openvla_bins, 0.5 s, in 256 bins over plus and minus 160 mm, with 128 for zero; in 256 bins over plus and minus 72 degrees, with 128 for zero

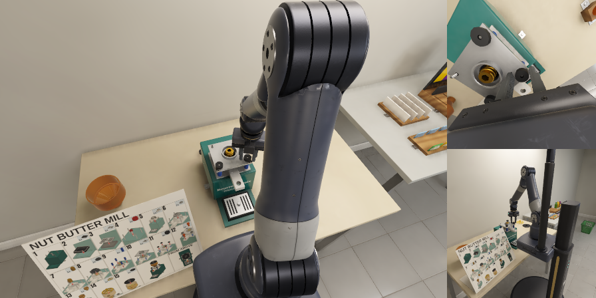R 84 27 770, 0 60 80, 99 13 -9, 33. Base. Head -17 53. Camera 850, 0 -61 -80

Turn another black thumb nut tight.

128 128 128 129 128 127 36 128 128 128 128 128
